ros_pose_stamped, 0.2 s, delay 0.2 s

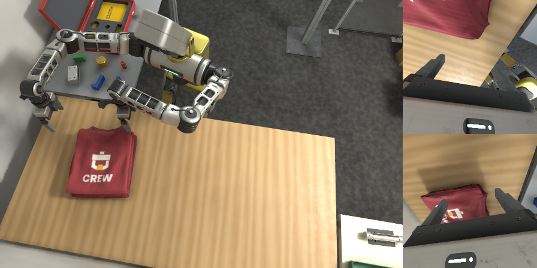R 522 -378 1010, 14 6 -99, -90 -41 -15, 110. L 375 -75 1023, 8 4 -100, -91 -41 -9, 110. Base. Camera 694 425 2104, -33 -15 -93, -44 90 1
right_pose: {position: {x: 0.5223, y: -0.3781, z: 1.0099}, orientation: {x: -0.840, y: 0.538, z: -0.041, w: 0.064}}
right_gripper: {position: 0.1098}
left_pose: {position: {x: 0.3754, y: -0.0752, z: 1.0227}, orientation: {x: -0.841, y: 0.540, z: -0.025, w: 0.037}}
left_gripper: {position: 0.1097}
base: {forward: 0.0000, left: 0.0000, turn_left: 0.000}

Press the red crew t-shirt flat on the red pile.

right_pose: {position: {x: 0.5209, y: -0.3872, z: 1.0136}, orientation: {x: -0.840, y: 0.538, z: -0.037, w: 0.059}}
left_pose: {position: {x: 0.3754, y: -0.0754, z: 1.0229}, orientation: {x: -0.841, y: 0.540, z: -0.025, w: 0.037}}
left_gripper: {position: 0.1094}
